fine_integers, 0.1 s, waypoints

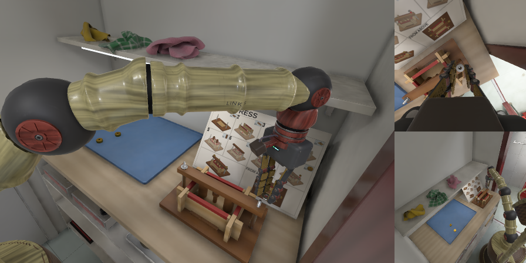R 650 -405 173, 1 -1 -100, -34 -94 1, 21. Base. Camera 263 -484 554, 64 56 -52, 69 -72 6
65038,-40547,17318,30830,-5426,124,2135,0,0,0

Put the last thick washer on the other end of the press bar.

64547,-40204,17203,30843,-5431,157,0,20,-9,1
